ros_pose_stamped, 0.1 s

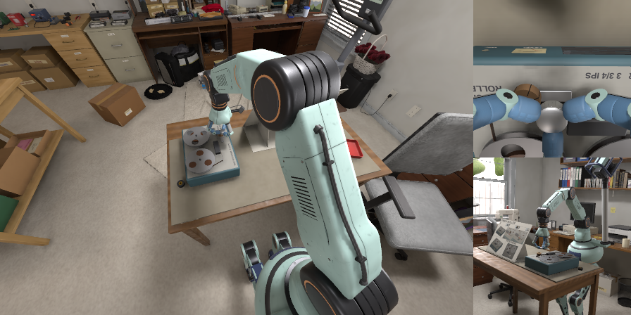R 554 132 126, 1 1 -100, -87 49 -1, 20, tips 0 -19 132, 16 9 132, -14 9 131. Base. Camera 45 192 665, 55 -14 -82, -24 -97 0
pose: {position: {x: 0.5539, y: 0.1325, z: 0.1265}, orientation: {x: -0.506, y: 0.862, z: 0.000, w: 0.005}}
gripper: {position: 0.0199}
thumb: {thumb_x: 0.0000, thumb_y: -0.0189, thumb_z: 0.1319}
index: {index_x: 0.0161, index_y: 0.0090, index_z: 0.1320}
middle: {middle_x: -0.0140, middle_y: 0.0088, middle_z: 0.1315}
base: {forward: 0.0000, left: 0.0000, turn_left: 0.000}

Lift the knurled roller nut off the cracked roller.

pose: {position: {x: 0.5311, y: 0.1279, z: 0.1266}, orientation: {x: -0.312, y: 0.950, z: 0.002, w: 0.002}}
gripper: {position: 0.0045}
thumb: {thumb_x: 0.0000, thumb_y: -0.0125, thumb_z: 0.1280}
index: {index_x: 0.0066, index_y: 0.0030, index_z: 0.1260}
middle: {middle_x: -0.0055, middle_y: 0.0043, middle_z: 0.1265}
base: {forward: 0.0000, left: 0.0001, turn_left: 0.000}
